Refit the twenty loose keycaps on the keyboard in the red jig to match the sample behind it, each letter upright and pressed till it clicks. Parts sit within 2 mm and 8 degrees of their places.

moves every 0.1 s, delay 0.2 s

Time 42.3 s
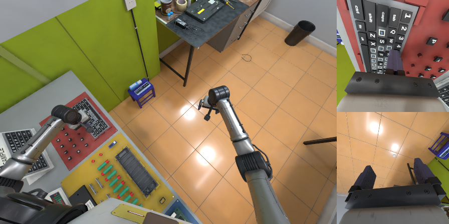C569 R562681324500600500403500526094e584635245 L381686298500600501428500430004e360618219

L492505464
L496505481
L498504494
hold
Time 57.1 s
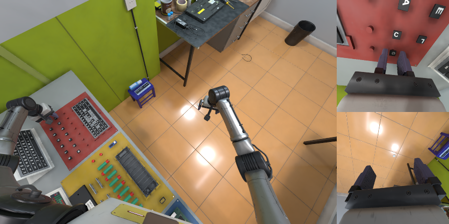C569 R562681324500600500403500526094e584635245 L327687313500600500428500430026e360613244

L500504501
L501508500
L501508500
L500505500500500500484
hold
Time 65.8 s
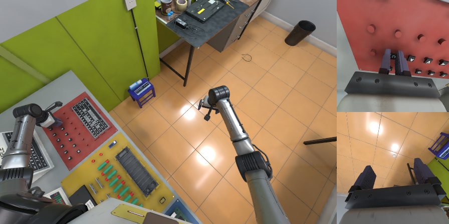C569 R562681324500600500403500526094e584635246 L336689305500600500570500428015e366625231

L533495503500530500500
L544497505500536500500
L553498506500540500500
L558499507500542499500
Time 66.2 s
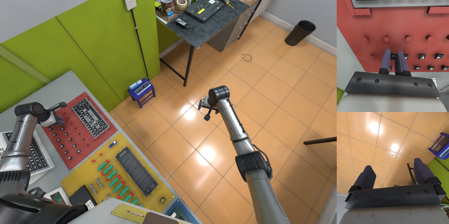C569 R562681324500600500403500526094e584635246 L345686306499600500542500409015e365624228

L562500507500544499500e497496506
L561501508500543499500
L556502507500541500500
L550503506500539499500
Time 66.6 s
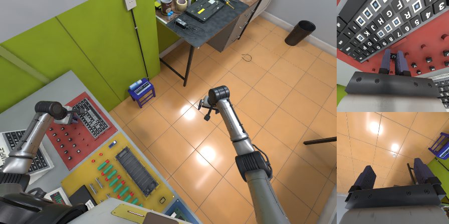C569 R562681324500600500403500526094e584635246 L370685309499600500482500402015e364623229

L539505504500534499500
L527506504500528500500
L514505502500516500500
L504504501
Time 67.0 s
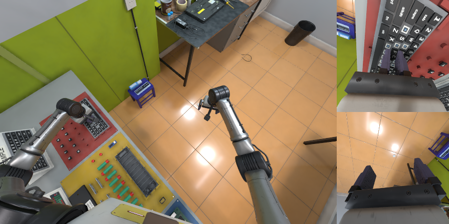C568 R559681326500600500403500525094e582636248 L387688311500600501433500426015e363624234

hold
L500501500500500500500
hold
hold
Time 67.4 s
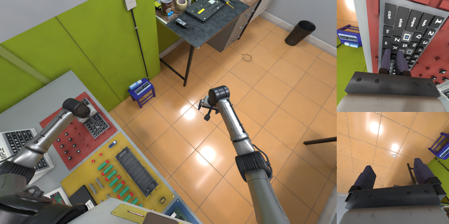C568 R559681326500600500403500525094e582636248 L388689311500600500429500429015e364624235

L500502500
L500504500
L500504500
L500502500499500500510
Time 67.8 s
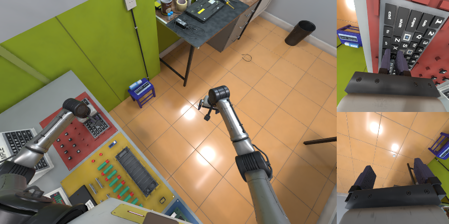C568 R559681326500600500403500525094e582636248 L388689311500600500429500430015e364624235

L499501500499500500506
L499500500500500500500
hold
hold
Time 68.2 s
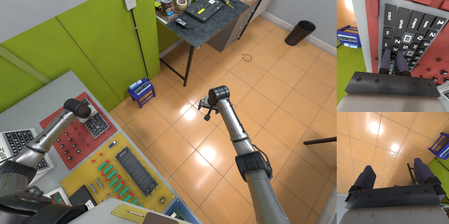C568 R559681326500600500403500525094e582636248 L388690311500600500429500430015e364625235

hold
hold
L500498500
L500496500500500500479
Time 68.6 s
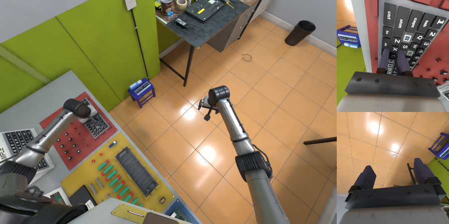C568 R559681326500600500403500525094e582636248 L388690311500600500429500430021e364625235

L500496500
hold
hold
hold
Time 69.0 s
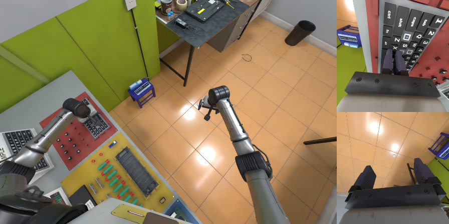C568 R559681326500600500403500525094e582636248 L388689311500600500429500430000e364624235

L500503500
L500507500
L500510500
L500512500
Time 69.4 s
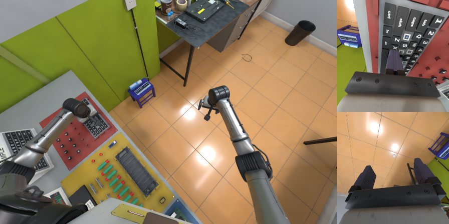C568 R559681326500600500403500525094e582636248 L388690311500600500429500430000e364625235

L500512500
hold
hold
L500503500
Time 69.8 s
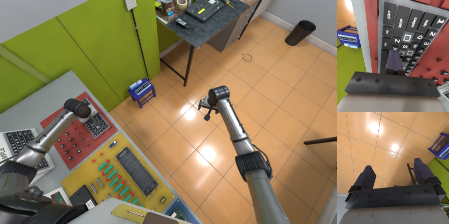C569 R562681324500600500403500526094e584635246 L391690311501600499428500430000e367625236

L499494499501500501526
L490489497
L477488493
L461492489
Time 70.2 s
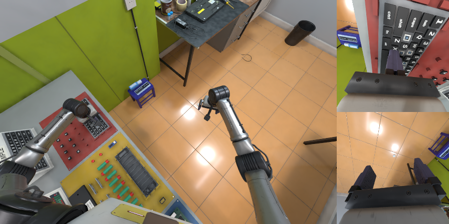C568 R560681326500600500403500525094e582635248 L387688311500600500429500430000e363623235

L450495484
L442498481
L439499481
L440500482
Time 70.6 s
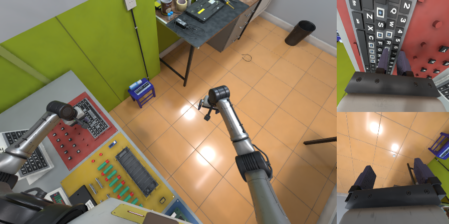C568 R559681326500600500403500525094e582635248 L368686304500600500429500430026e356614227

L446502483
L457503486
L469504490
L484504495
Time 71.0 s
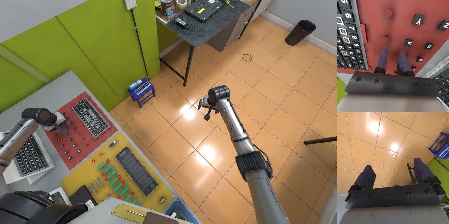C568 R559681326500600500403500525094e582636248 L345686297500600500429500430026e353609222

L495504498
hold
hold
hold
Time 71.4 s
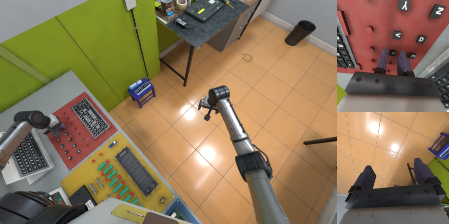C568 R560681326500600500403500525094e582636248 L341687296500600500429500430026e353609222

L500504501
L501508501
L501508500
L500504500500500500484
L499502500
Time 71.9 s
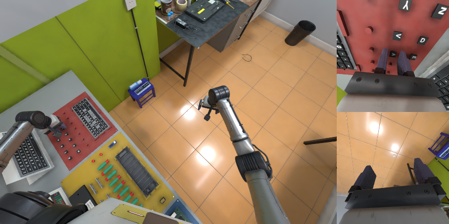C568 R559681326500600500403500525094e582636248 L341689296500600500429500430026e354610222

hold
hold
hold
hold
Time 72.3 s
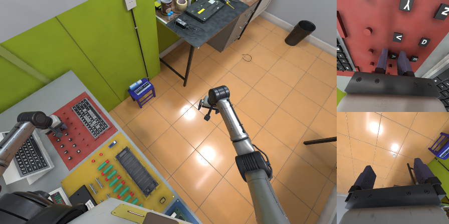C568 R559681326500600500403500525094e582636248 L341690296500600500429500430019e354611223

L500499500
L500495500500500500494
L502490500
L512490500
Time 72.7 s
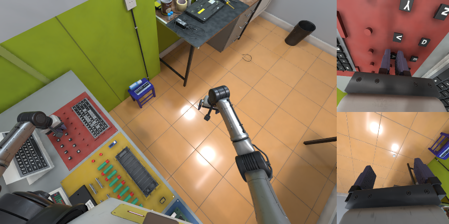C568 R559681326500600500403500525094e582636248 L341690296500600500429500430015e354610222

L525492501
L542495502
L554497503e502504501
L563499504
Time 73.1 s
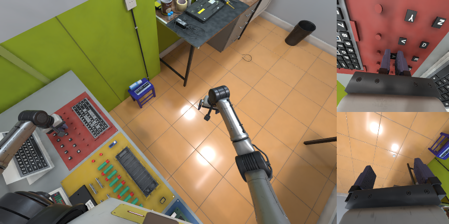C568 R559681326500600500403500525094e582636248 L351686297499600500429500430015e354610221

L567500505
L567501504
L561502504
L548505503
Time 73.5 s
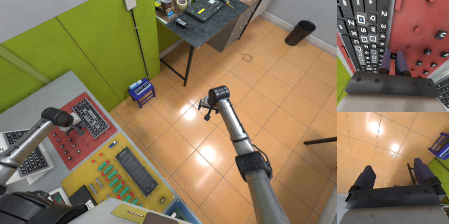C568 R560681326500600500403500525094e582636248 L381686299499600500429500430015e357615223

L534506502
L518506501
L506504500
L500503500
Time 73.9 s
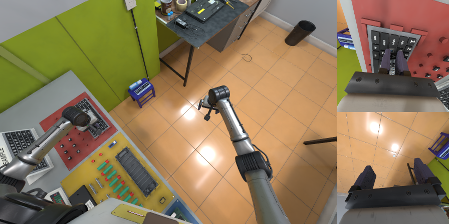C568 R560681326500600500403500525094e582636248 L393688300500600500429500430015e361622227

hold
hold
hold
L499501500
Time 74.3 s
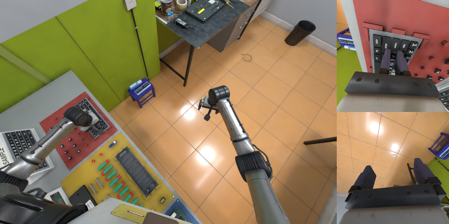C568 R560681326500600500403500525094e582635248 L393689300500600500429500430015e362623227

L499503500
L500504500
L500503500500500500510
L500501500500500500506
hold
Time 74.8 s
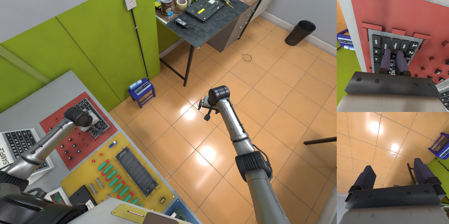C568 R559681326500600500403500525094e582636248 L393690300500600500429500430015e362623227

hold
hold
hold
hold
hold
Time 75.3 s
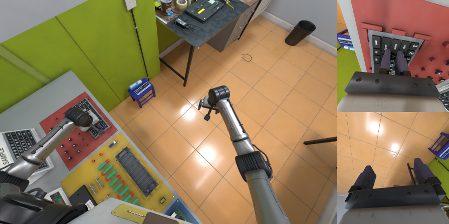C568 R559681326500600500403500525094e582636248 L393690300500600500429500430020e362623227

hold
L500498500
L500496500500500500479
L500496500
hold
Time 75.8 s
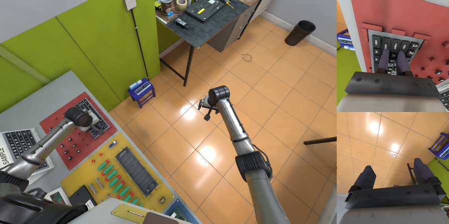C568 R559681326500600500403500525094e582635248 L393689300500600500429500430012e362623227

hold
hold
L500503500
L500507500
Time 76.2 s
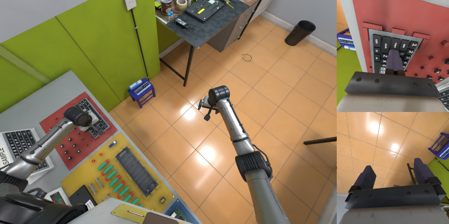C568 R559681326500600500403500525094e582636248 L393689300500600500429500430000e362623227

L500510500
L500511500
L500512500
hold
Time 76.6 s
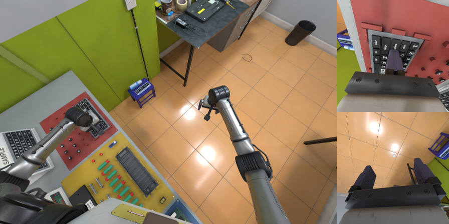C568 R559681326500600500403500525094e582635248 L393690300500600500429500430000e362623227

hold
L500503500
L499494499500500500526
L491489497
L478487495
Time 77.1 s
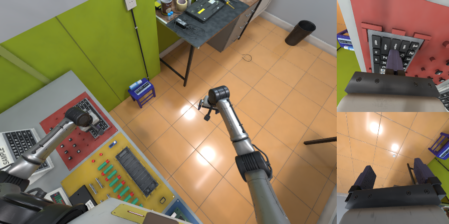C568 R560681326500600500403500525094e582636248 L393689299500600499429500430000e362623227

L464492491
L454495488
L447498486
L443499486
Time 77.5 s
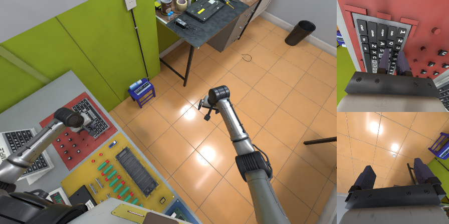C568 R559681326500600500403500525094e582635248 L380686296500600500429500430026e356615222

L444501486
L449502487
L460503489
L472504492
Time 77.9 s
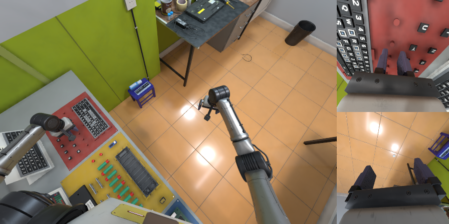C568 R559681326500600500403500525094e582635248 L357686290501600500429500430026e353608215

L485504496
L495504499
hold
hold
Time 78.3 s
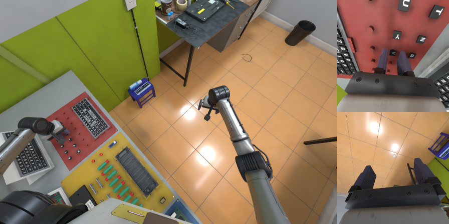C568 R559681326500600500403500525094e582636248 L349687288500600500429500430026e353607214

hold
L501504500
L501508500
L500508500
L500504500501499500484
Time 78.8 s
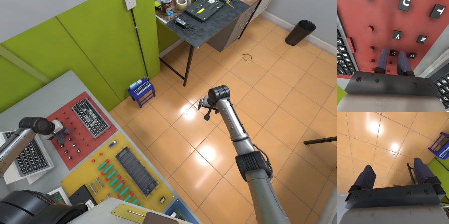C568 R559681326500600500403500525094e582636248 L349689288500600500429500430026e353608214

L500502500
L500501500500500500500
hold
hold
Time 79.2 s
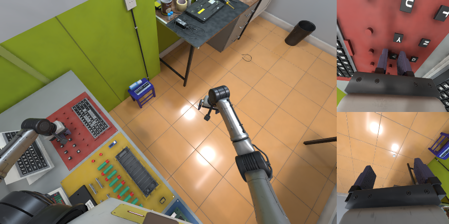C568 R559681326500600500403500525094e582636248 L349690288500600500429501429016e354609214

hold
L500499500500500501494
L500494500
L501490501500500500500
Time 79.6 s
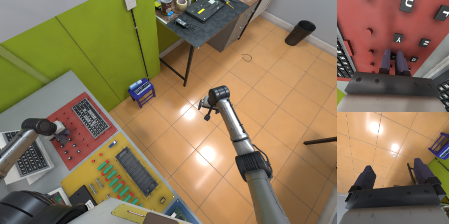C568 R559681326500600500403500525094e582636248 L349690288500600500429500429015e353609214

L508490506
L517492512
L529495521
L537497528
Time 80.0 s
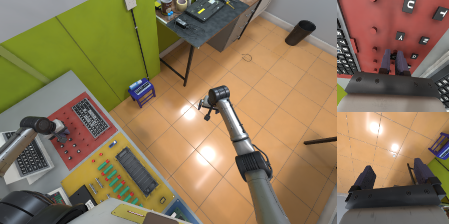C568 R559681326500600500403500525094e582636248 L353686290500600500429500429015e353608215

L544498533
L546499535
L546501534
L542503531
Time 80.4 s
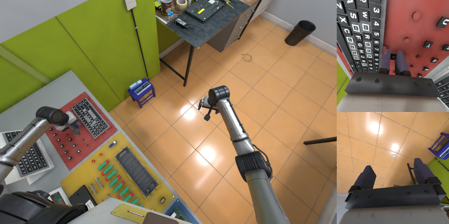C568 R559681326500600500403500525094e582636248 L370686303499600500429500429015e356613227

L533505524
L523506517
L512506508
L504504503
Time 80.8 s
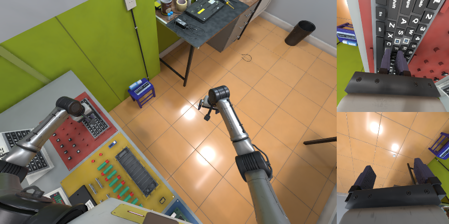C568 R559681326500600500403500525094e582636248 L384687314500600500429500429015e362621237

L500502500
hold
hold
hold
L500503499
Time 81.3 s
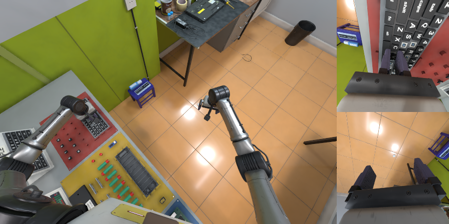C568 R559681326500600500403500525094e582636248 L385688315500600500429500429015e363623238

L501504499
L501504499
L500503500500500500510
L500502500500500500506
L500500500
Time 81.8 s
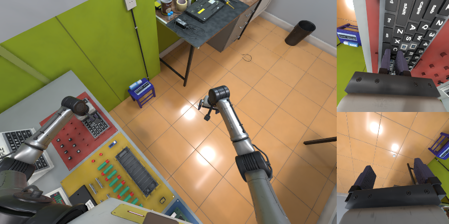C568 R559681326500600500403500525094e582636248 L385690314500600500429500429015e364623238

hold
hold
hold
hold
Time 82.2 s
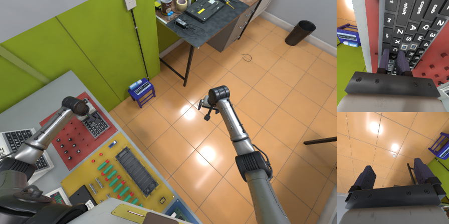C568 R559681326500600500403500525094e582636248 L385690314500600500429500429021e364623238

L499498500
L499495501500500500479
hold
hold
hold
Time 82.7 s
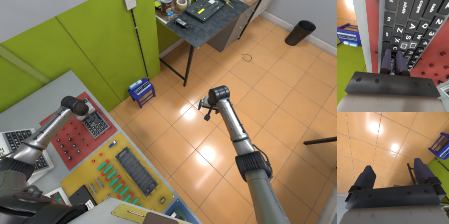C568 R559681326500600500403500525094e582635248 L385689315500600500429500429003e363623238

hold
L500503500
L500507500
L500510500
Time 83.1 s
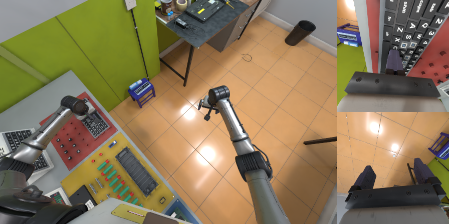C568 R559681326500600500403500525094e582635248 L385689315500600500429500429000e364623238

L500512500
L500512500
hold
hold
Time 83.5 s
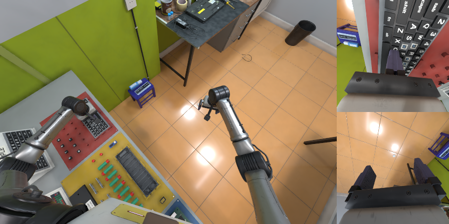C569 R562681324500600500403500526094e584635246 L387690315500600500428500430000e366623239

L500503499
L499494498501502501526
L494489492501514500500
L486488484500527500500
L476492473500538500500
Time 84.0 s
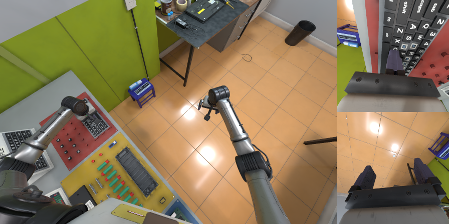C568 R560681326500600500403500525094e582636248 L385689314500600500427500432000e362621237

L471495464500545500500
L468498458500548500500e476458474
L467499458500548500500e482464471
L467501458500548500500e485465473
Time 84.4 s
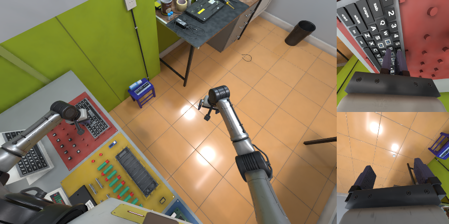C568 R559681326500600500403500525094e582635247 L373686300500600500400500490025e351604229

L468502460500548500500e489470476
L473503467500544500500e496486473
L480504474499537501500e503505470
L489504485499524501500e506514476
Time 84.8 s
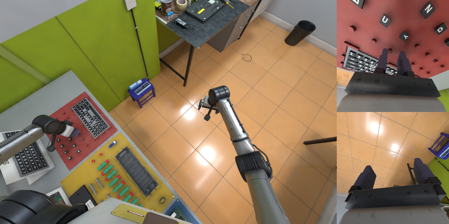C569 R562681324500600500403500526094e584635246 L364686285500600500413500549026e348593218

L496504494e506514487
L499502500500502500500
hold
L500501500
